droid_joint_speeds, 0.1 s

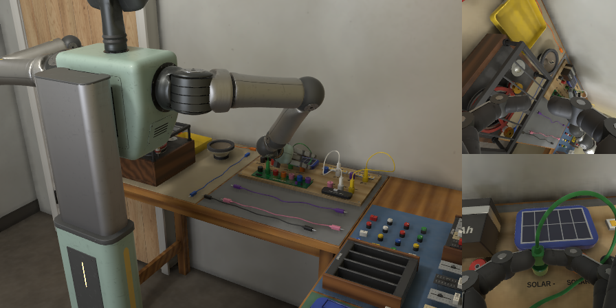R joints 83 38 -133 94 6 -50 -153, 697 -228 51, 85 -1 -52, 0 -100 2, 6, tips 0 -13 129, 23 89 140, 0 11 131, -23 78 145. L joints 121 102 -112 130 -54 7 -103, 480 345 288, 57 -44 -69, 46 -53 71, 15, tips 0 18 129, 23 -102 129, 0 -15 130, -23 -103 129. Torso joints 779. Base. Camera -916 -975 849, 77 49 -40, 53 -85 -3

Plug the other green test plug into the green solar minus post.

[0.01, 0.00, 0.01, -0.01, -0.03, 0.02, 0.01, 1.00, 0.000, -0.019, 0.010, 0.000, 0.014, -0.016, 0.000, 0.025, 0.020, 0.000, 0.029, -0.015, 0.00, 0.00, 0.00, 0.00, 0.00, 0.00, 0.00, 0.88, 0.000, 0.000, 0.000, 0.000, 0.000, 0.000, 0.000, 0.000, 0.000, 0.000, 0.000, 0.000, 0.000, 0.000, 0.000, 0.00]
